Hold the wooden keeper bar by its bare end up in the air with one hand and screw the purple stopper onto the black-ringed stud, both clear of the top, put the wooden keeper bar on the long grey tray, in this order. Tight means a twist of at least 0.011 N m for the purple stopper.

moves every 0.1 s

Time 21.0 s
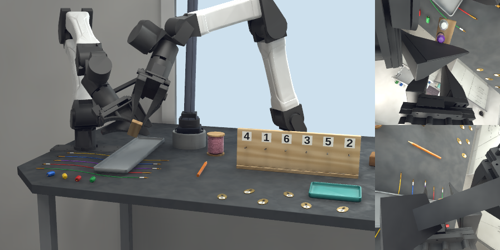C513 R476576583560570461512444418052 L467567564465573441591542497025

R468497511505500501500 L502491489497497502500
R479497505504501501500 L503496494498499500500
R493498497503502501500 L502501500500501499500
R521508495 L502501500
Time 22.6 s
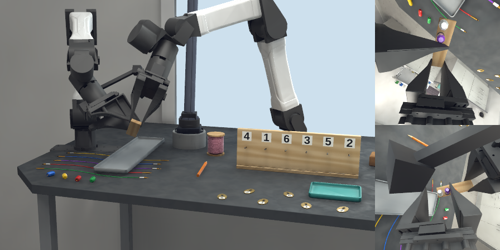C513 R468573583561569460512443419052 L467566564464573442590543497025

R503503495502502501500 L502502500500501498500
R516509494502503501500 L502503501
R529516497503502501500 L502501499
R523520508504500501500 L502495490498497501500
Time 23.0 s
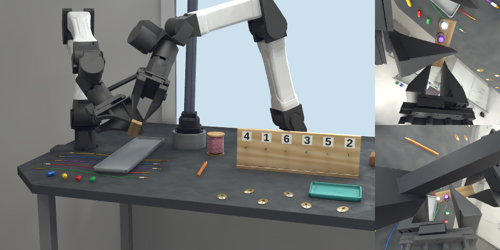C513 R473575581560570460511444418052 L467567564464573442591542496025

R507519515505499502500 L502489485495495502500
R489509515
R475503514504499501500 L500489487496496503500
R468501515
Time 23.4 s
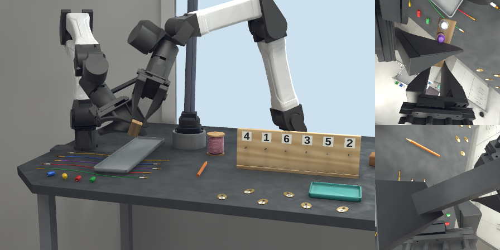C513 R473576583560569459511442419052 L467567564464573442591542497025

R469500514 L501490488
R479499506506500501500 L502495493497498500500
R494499499504501501500 L502500499499500499500
R520507495 L502501500499500499500
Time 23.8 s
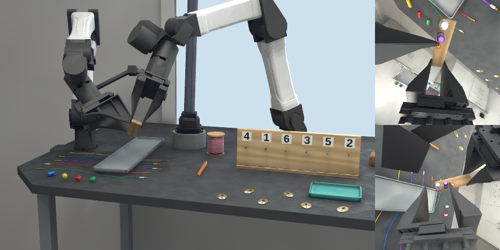C513 R465574582560569460511442419052 L467567565464574443591542497025

R541515496503501502500 L502499497
R534520506504500502500 L503493489497497501500
R511520516506500502500 L503487485494495502500
R489509515504499501500 L502487487
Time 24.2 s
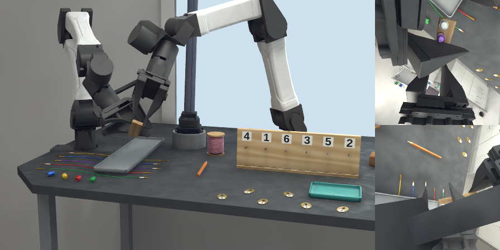C513 R476577583560570461511445417052 L468567564465573442591541497025

R477502515 L501487488
R470500515505499501500 L501488488
R470499514 L501489488496497502500
R479498505505501501500 L502494493498499501500
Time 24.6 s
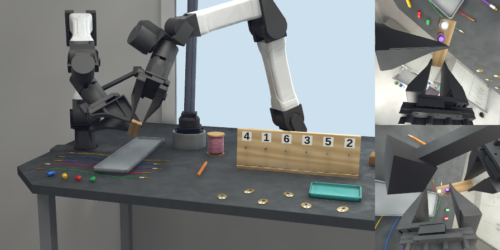C513 R467574583561569459511442419052 L467567565464574442591542497025

R494498497504501501500 L502499498499500499500
R521508495 L502500499499500499500
R541517498503501501500 L502499497
R535521508503500501500 L502493489497497501500
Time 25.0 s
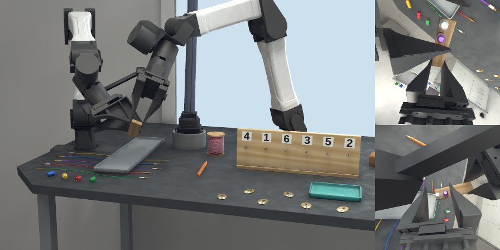C513 R473575582560570461511444418052 L467567565464574443591541497025

R512520515505500502500 L502487484494495503500
R489509514 L501487485
R476501514505499501500 L501488487
R468500515506499501500 L502489487496496502500
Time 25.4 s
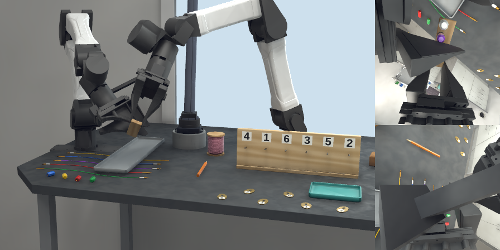C513 R473576583560569459511442419052 L467566564464573442591542497025

R470500513506499501500 L503491487
R480499505505500501500 L503496493497498500500
R494499498504501501500 L503501498499500499500
R521509495504502501500 L503502499500500498500
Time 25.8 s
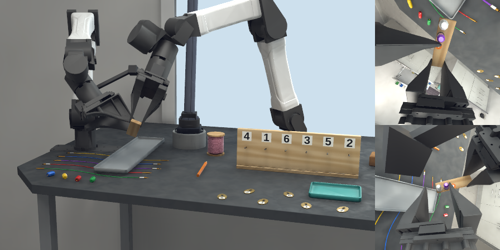C513 R466574583560569460511443419052 L467567565464573443591542497025

R541518496 L503501497499499499500
R534521506504499502500 L503495490497497501500
R510520514505499502500 L503489483495495502500
R489509515
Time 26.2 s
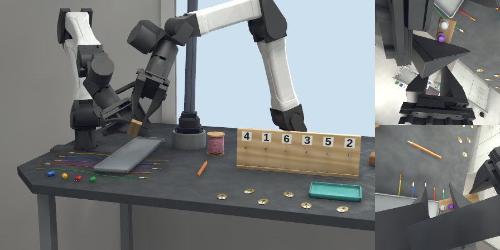C513 R477577583560570460511444418052 L467567564464573442591542497025

R476503515504499501500
R469500515 L501490486
R470499514506499501500 L502491487
R480497505505500501500 L503496492497498500500
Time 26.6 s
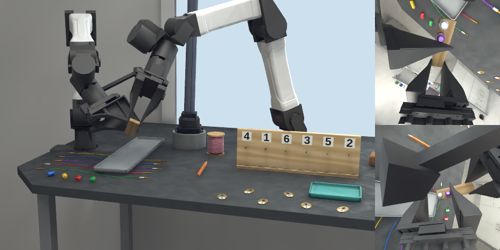C513 R467574583561568459512442420052 L465566565462572442589545497025

R493498497505502501500 L508504496499500496500
R519507494 L508504497
R538518497 L507502495
R534522508504499502500 L507496487497496499500
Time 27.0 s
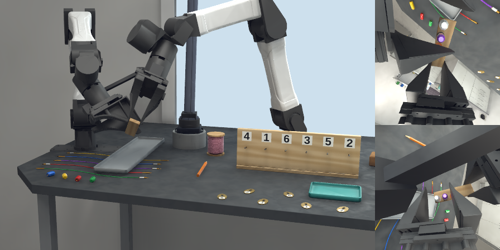C513 R473576582560570461511444418052 L466566565463573443590543496025

R511520516505500502500 L507491482495494500500
R492509515 L504490485495495501500
R480502514504498501500 L503490486495496501500
R474501515
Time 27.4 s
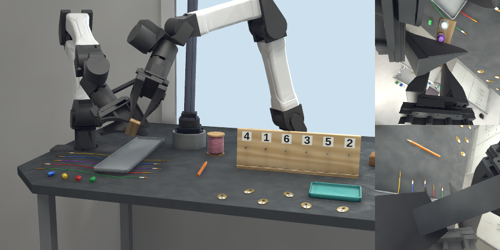C513 R474576583560569460511442419052 L466566565463573442590544497025

R472501513
R480503512
R489507511
hold
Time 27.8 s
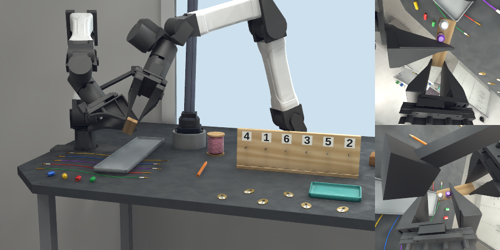C513 R467574584561568460512442419052 L465566565461572443589546497025

hold
R493506502505501504500 L511500489496497495500
R495504494504501505500 L511505495498499494500
R510510494 L510505496499500495500
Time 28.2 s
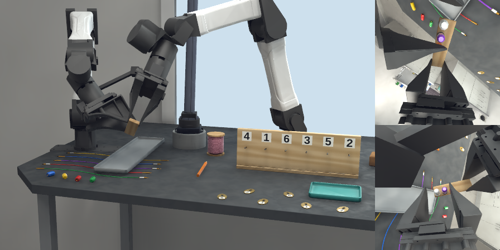C513 R467574582560570460513442419052 L466566566462573444590544496025

R526516500504500502500 L507501493498499497500
R522519509505499502500 L505494488496496500500
R507520517507499502500 L506488481493493501500
R496522521509499504500 L512485473491491500500
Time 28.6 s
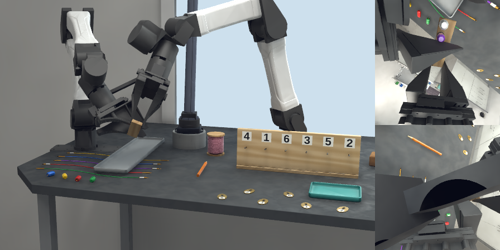C513 R474577582559571462514445418052 L467567564464573442591542497025

R490527526512499505500 L520485466488490497500
R488528525513500506500 L528490464488489492500
R487528524514501506500 L534496463487490488500
R488528524515502506500 L534495463487490488500
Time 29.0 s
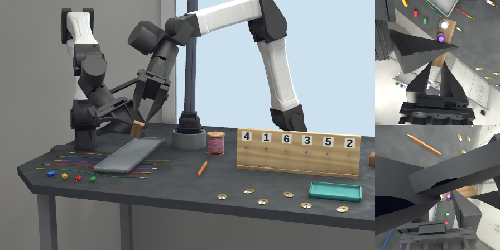C513 R473577582558571460514443419052 L469568564467574441593538496025

L531494463
R490528525 L528493465
hold
R490526524514501506500 L527494466
R486518519511501505500 L524497474492492493500
R483510514507501503500 L519501482495494494500
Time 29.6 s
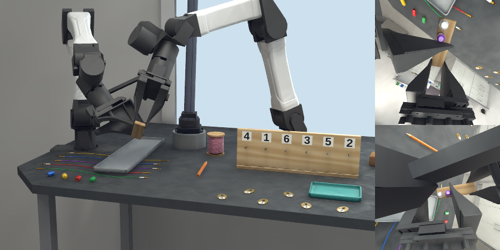C513 R471577582558570459514442420052 L469568564468574441593537496025

R485505510505501502500 L514503489497497495500
R490502507504500501500 L509503495499498496500
R493500504 L505502499500499498500
R493497501505499501500 L500499501500500501500
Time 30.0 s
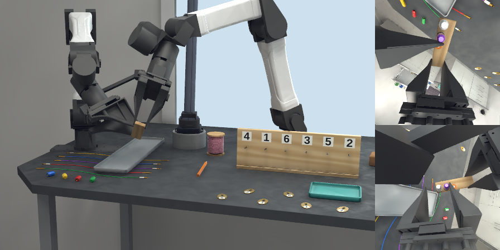C513 R468576582558570459513442419052 L469568565467575442592538496025

R487493500504499500500 L497497501500500502500
R480490501503499499500 L495496500501500503500
R473487502
R472487502 L496496501
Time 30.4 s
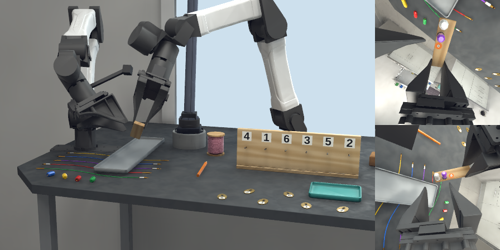C513 R461574582558572462514445418052 L468568565466574443592539496025

R481490501
R492493501
hold
hold
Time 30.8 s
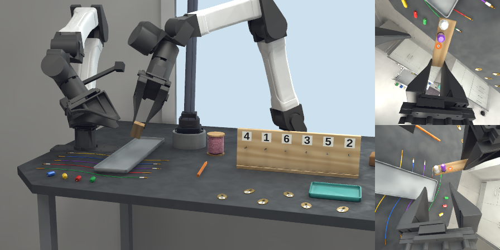C513 R456572582558572462514445417052 L468568565466574443592539496025

R500492508499499499500 L499504503502500500500
R500486516 L500513510504502497500
R495474516499500500500 L498523527510504493500
R489466510 L496532546516507490500
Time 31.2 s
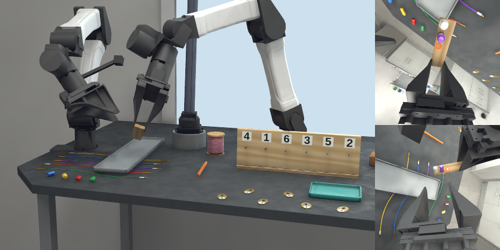C513 R454566587558573463514447417052 L468572571467580450593536496025

R481465493499500499500 L494536560521509487500
R478472478 L494532562522509486500
R475479466 L491529563523508485500
R475484462 L489528562523507483500
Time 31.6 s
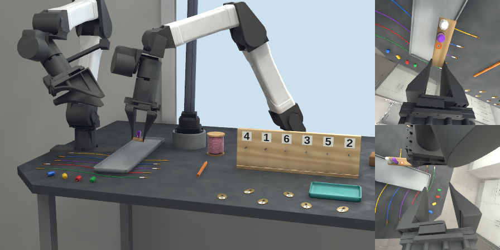C513 R446557577558572463514446417052 L464585594479596480598520493025

R477487464 L489526556521505483500
R482489470 L492523546518503485500
R487492477 L496521534513501488500
R491495483 L497520522508501492500
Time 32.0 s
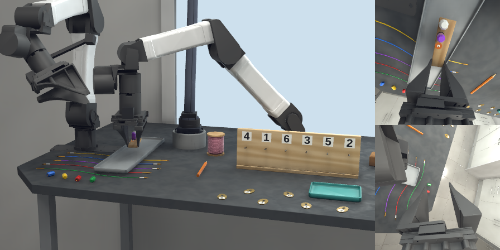C513 R439554566558572463514446417052 L460593609495600502600505492025

R494497490 L499514512504500495500
L499508507
L499503505502500499500
hold
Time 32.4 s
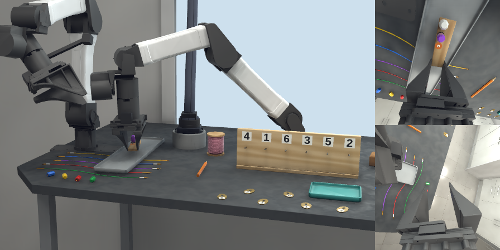C513 R438554565558572463514446417052 L460595611496600504600504492025

hold
L498503502499500501500
L497504500497500503500
L498507500497500503500
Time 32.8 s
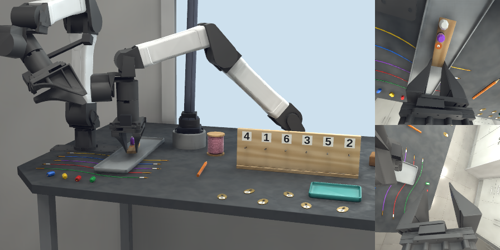C513 R438554565558572463514446417052 L459597610495600501600505492025

L500505501498500502500
L499499501
L499498501
hold
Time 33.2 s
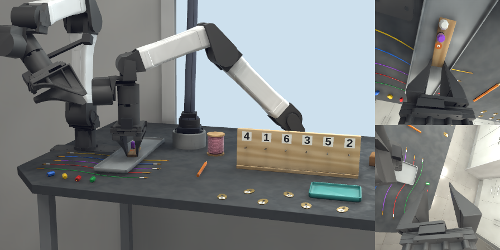C513 R438554565558572463514446417052 L459599610494600501600506492025

L499498502
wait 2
L500503501499500500500
L500508501499500499500
L500509501
L501508501499500499515
L500503501500500500500
L500498500
L498491500499500502500
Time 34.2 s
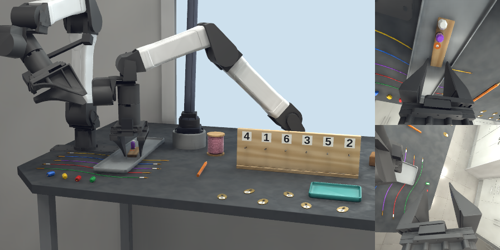C513 R438554565558572463514446417052 L460599610495600501600505492040

L496482501
L496469499499500503500
L495458499
L497458497499500502500
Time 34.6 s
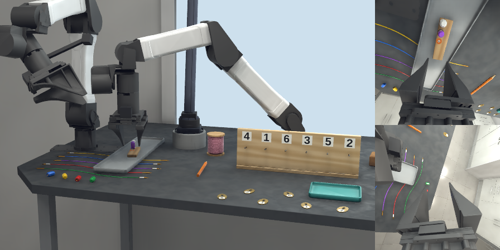C513 R438554565558572463514446417052 L459592610494600501600506492040

L498463495499499500500
L499478497
hold
hold
